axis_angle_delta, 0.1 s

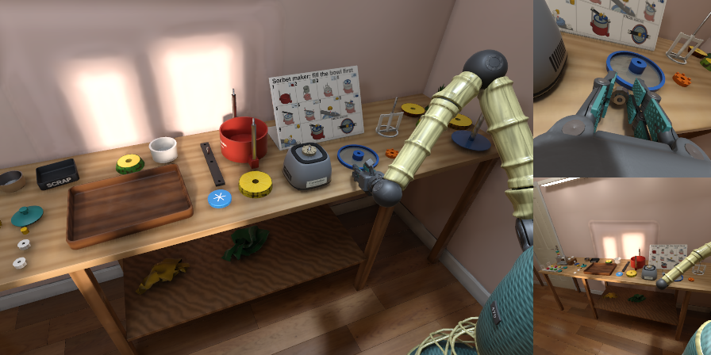R 603 -419 43, 33 -87 -37, -93 -36 0, 29. Base. Camera 686 601 816, 20 -74 -65, -96 -28 2

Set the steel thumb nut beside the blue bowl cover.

position: 0.0 0.1 0.0; rotation: -0.92 -0.39 0.00 4.9; gripper: 1.6
base: 0.0 0.0 0.0
